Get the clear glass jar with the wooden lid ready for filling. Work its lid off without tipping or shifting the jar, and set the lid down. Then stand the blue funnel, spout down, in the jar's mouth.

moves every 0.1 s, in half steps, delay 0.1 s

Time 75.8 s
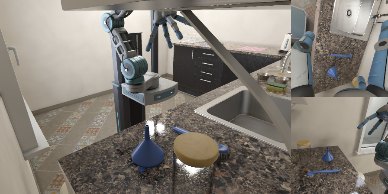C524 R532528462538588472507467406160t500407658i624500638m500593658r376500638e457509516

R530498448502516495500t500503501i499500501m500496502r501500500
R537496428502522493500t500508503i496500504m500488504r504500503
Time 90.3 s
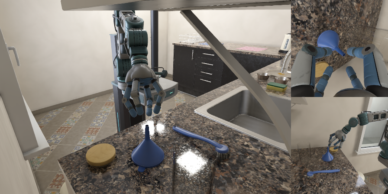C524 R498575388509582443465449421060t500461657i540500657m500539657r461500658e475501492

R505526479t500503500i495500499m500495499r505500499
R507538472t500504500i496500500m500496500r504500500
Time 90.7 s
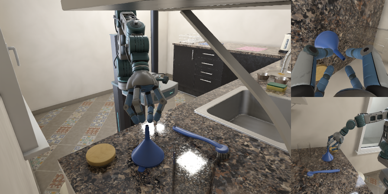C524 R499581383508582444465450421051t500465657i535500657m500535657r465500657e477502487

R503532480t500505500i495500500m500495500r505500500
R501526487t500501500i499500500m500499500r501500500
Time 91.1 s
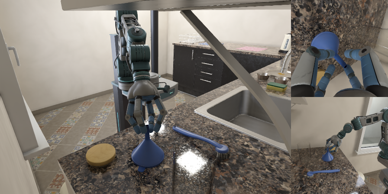C524 R499587379509582444465450421041t500470657i531500657m500531657r470500657e479504481

Rt500503499i495500499m500495499r505500499
Rt500506498i491500497m500491497r509500497
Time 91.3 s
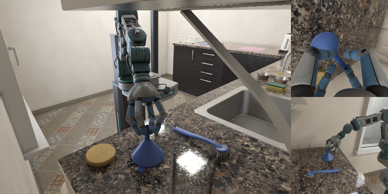C524 R499588379509582443465449421037t500472657i528500657m500528657r472500657e479504480

Rt500501500i499500500m500499500r501500500
Rt500503500i496500499m500496499r504500499
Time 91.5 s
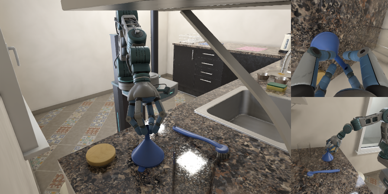C524 R499588379509582443465449421029t500475656i523500655m500523655r477500655e479504480

Rt500501501i500500502m500500502r500500502
Rt500502501
Rt500502501i499500502m500499502r501500502
Rt500503501i497500501m500497501r503500501
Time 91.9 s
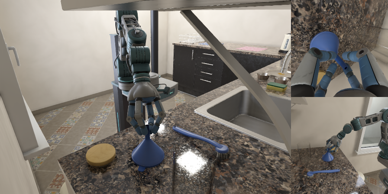C524 R499588379509582443465449421028t500476657i523500657m500523657r477500657e479504480

Rt500504500i496500500m500496500r504500500
Rt500505500i495500500m500495500r505500500
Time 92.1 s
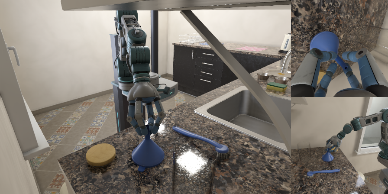C524 R499588379509582443465449421025t500478657i522500658m500522657r478500658e479504480

Rt500505500i495500500m500495500r505500500
Rt500500499i495500500m500500499r505500500
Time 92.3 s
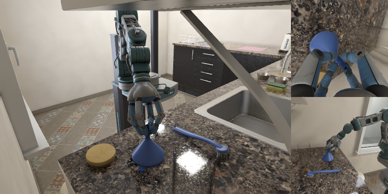C524 R499588379509582443465449421020t500480658i519500657m500520658r481500657e479504480

Rt500499500i499500500r503500500
Rt500505498i494500497m500492497r506500497
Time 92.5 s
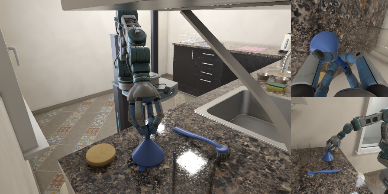C524 R499588379509582443465449421020t500481657i518500658m500520658r483500658e479504480

Rt500509497i488500494m500486495r511500494
Rt500512495i484500491m500482492r515500491
hold
Rt500509496
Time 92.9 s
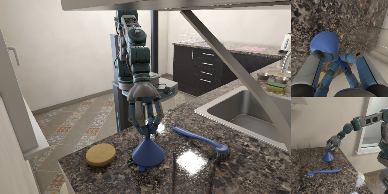C524 R499588379509582443465449421016t500483657i517500657m500518658r485500657e479504480

Rr513500493
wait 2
R500482500499506496500
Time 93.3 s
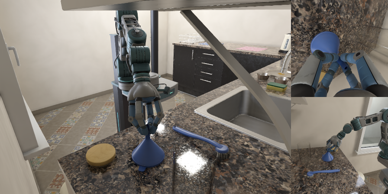C524 R499588379509582443465450421015t500484657i516500657m500518658r485500657e479504480

R501466502496514489500
R501468504492524479500
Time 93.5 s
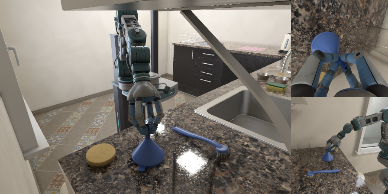C524 R499587379508582443463450422015t500484657i516500657m500518657r485500657e479504480

R502482506492530473500
R502490506492536467500
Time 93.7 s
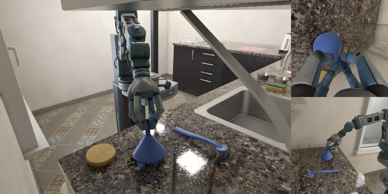C524 R499583379509580440453451427014t500484657i516500657m500517657r485500657e478503483

R505490507489538466500
R503492509489538466500
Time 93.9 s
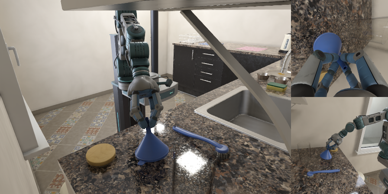C524 R500582380511577437438455435014t500484657i516500657m500517657r485500657e477502485

R503494507490536463500
R503498507492534460500
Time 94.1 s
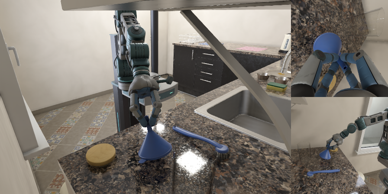C524 R500581381511573433425462446014t500484657i516500657m500517657r485500657e477502487

R505502507492534460500
R505504507492534460500
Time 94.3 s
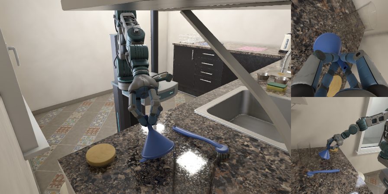C524 R500580381513569429414473458014t500484657i516500657m500517657r485500657e476501489

R505504507492532460500
R503504507491532459500i486500493m500484492
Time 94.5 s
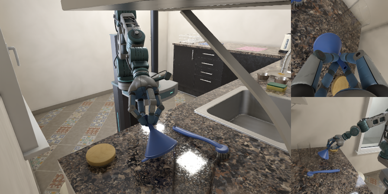C524 R501581382513566426406485470014t500484657i516500657m500517657r485500657e476501490

R503506507491530459500
R503508507493528458500
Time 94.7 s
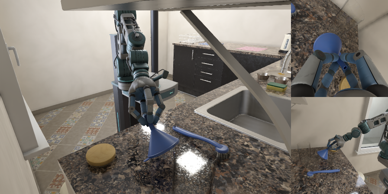C524 R501581383514561422402499482014t500484657i516500657m500517657r485500657e476501491

R503508507492528456500i485501492m500484491r512501494e496504500
R503508507491528454500
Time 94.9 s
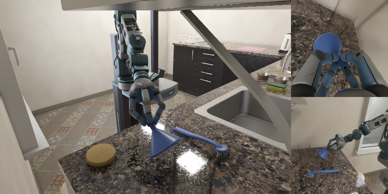C524 R501582383515557419401514492014t500484657i517500657m500517657r485500657e477501491

R503506507491526454500
R505502509491522454500
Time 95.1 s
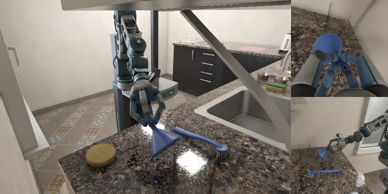C524 R501582384515552416405530502014t500484657i516500657m500517657r485500657e476501491

R505500513488522456500
R500512530485518461500e508508493
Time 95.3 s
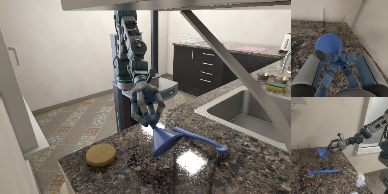C524 R502583385517547413412546508013t500484657i516500657m500517656r485500657e477501490

R499530543486512469500e511516489
R492540554491506482500e517520489
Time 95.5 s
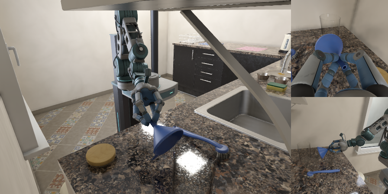C524 R502583387517540410421560512013t500484657i516500657m500516656r485500657e477502490

R494544551495502493500
R495546544504500500500
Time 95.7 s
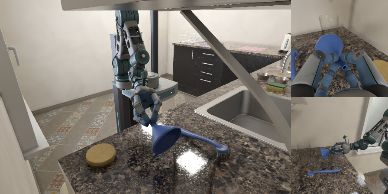C524 R501587393517536408426566512013t500484657i516500657m500516656r485500657e479504489

R494544536514500503500
R492542531519502506500
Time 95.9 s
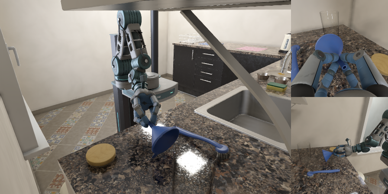C524 R501592398518536409426566512013t500484657i516500657m500517656r485500657e481505488

R493540528523500504500
R498536522525500504500t500507496i490500495m500485492r510500495
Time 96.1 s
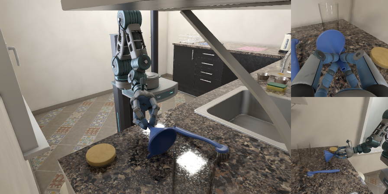C524 R500597401517542411425564517014t500484657i515500656m500517657r485500657e481505488

R497530516525500504500t500508496i488500495m500482491r511500495
R499526509523500504500m500480490r512501494
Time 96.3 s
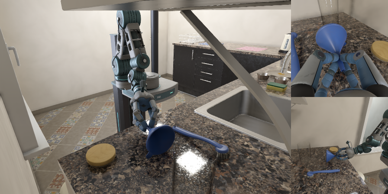C524 R500600404516549415424562521016t500484656i515500656m500519658r485500657e480504489

R500520504519500506500i491501496m500480489r515501492
R499516503517500504500i493501497r516501492
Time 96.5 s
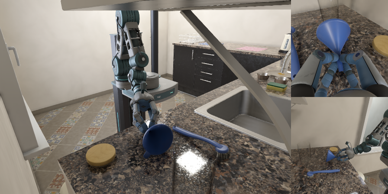C524 R499603405516556418424559526017t500484656i513500655m500520658r482500659e479503490

R499514503514502503500t500506497i496501498m500484492r513501494
Rt500502500i499500500m500494498r505500498
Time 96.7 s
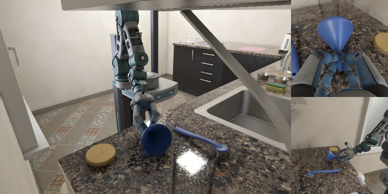C524 R500604405515559421423557528017t500484656i512500655m500520659r480500659e478503490

Rt500499500i501500500m500500499r500500499
Rt500496500i504500500m500502499r498500499
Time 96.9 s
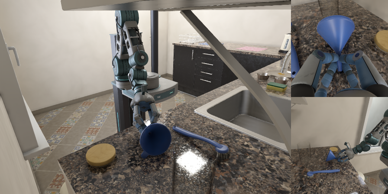C524 R500605406515562423423556530018t500484656i512500655m500521659r479500660e478503490

Rt500494500i506500500m500504499r497500499
Rt500492501i510500502m500503499r496500498
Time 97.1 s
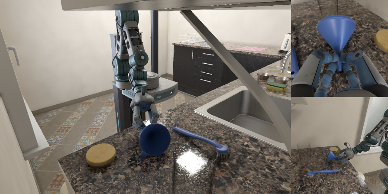C524 R499606406514562423423555531021t500483656i513500655m500523659r477500660e478503490

Rt500496501i509500502m500502499r497500498
Rt500498501m500500499r500500499
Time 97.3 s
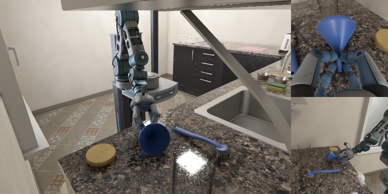C524 R499606406514563423422555531028t500478656i518500655m500525658r476500659e478503490

Ri503500501m500499499
hold
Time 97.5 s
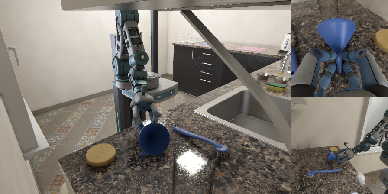C524 R499606406514563423422555531030t500476657i523500657m500525658r474500658e478503490

Rm500499500
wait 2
R498482507509498501500t500496500i504500500m500504500r496500499
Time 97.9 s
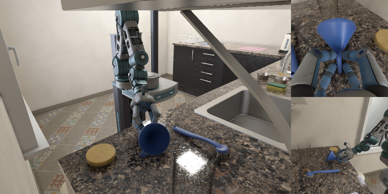C524 R499606406514563423422555531029t500476657i524500657m500524657r475500658e478503490

R497460514519498506500t500494500i507500500m500506500r494500499
R498444511528492511500t500491500i510500500m500509500r491500500
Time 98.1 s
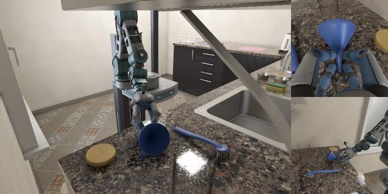C524 R499603406514566426422553533033t500474657i526500657m500526657r474500657e477502492

R501438504534484517500t500495500i506500500m500505500r495500500
R502436495536478521500t500491500i510500500m500510500r491500500e481500524
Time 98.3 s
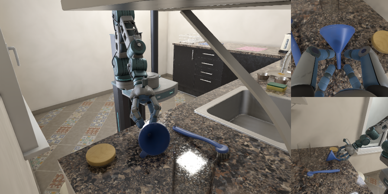C524 R499598408513574434418545535043t500469657i531500657m500531658r469500657e473500499

R502436489534474523500t500494500i506500500m500506500r494500500
R504440477532468524500t500488500i512500500m500512500r488500500
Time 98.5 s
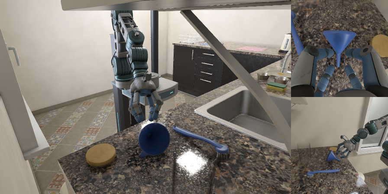C524 R499591407511583445412534533052t500464657i536500657m500536658r465500657e471500502

R510446458531464525500t500495500i505500500m500505500r494500500
R511452443525462523500t500487500i514500500m500514500r486500500
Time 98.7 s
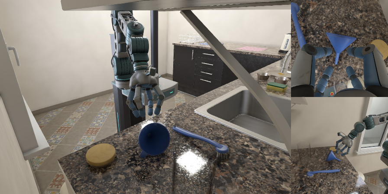C524 R499585405509589456406522525064t500458657i542500657m500541658r459500658e472500499

R510458436520460520500t500495500i506500500m500506500r494500500
R512468434520460518500t500486500i514500500m500515500r486500500
